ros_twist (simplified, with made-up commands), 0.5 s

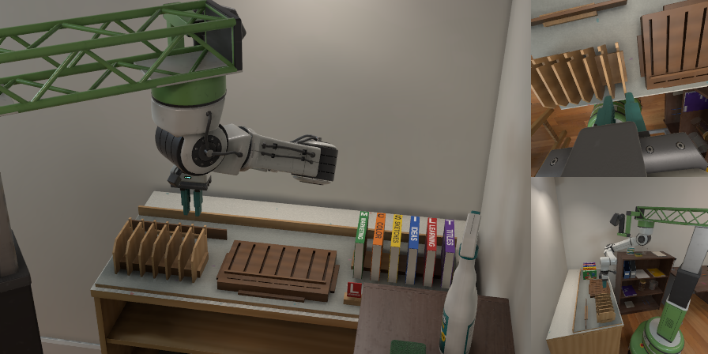R 457 363 204, -1 -1 -100, 79 -61 0, 20. Base. Camera -151 -1291 1260, 39 79 -48, 89 -45 0

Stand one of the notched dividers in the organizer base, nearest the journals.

twist: {linear: {x: 0.024, y: 0.005, z: -0.153}, angular: {x: 0.00, y: 0.00, z: 0.00}}
gripper: {position: 0.020}
cmd_vel: {linear: {x: 0.000, y: 0.000}, angular: {z: 0.000}}
